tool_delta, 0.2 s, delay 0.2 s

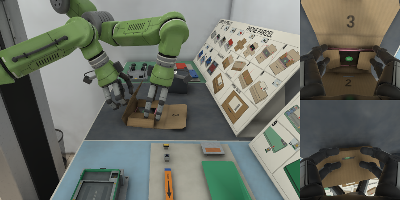R -87 292 622, 44 89 10, 11 -16 98, 43, tips 18 -29 130, 18 30 131, -18 29 131, -18 -29 130. L 13 306 601, -20 98 3, -18 -1 -98, 105, tips 19 61 147, 18 -60 147, -18 -61 147, -18 61 146. Base. Camera 1160, -1 42 91, 100 2 0

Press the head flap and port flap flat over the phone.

R499500501500500500500t500500500i500499500m500501500r500500501 L497500487501500500502t500502500i500497500m500496500r500503500 B500500500
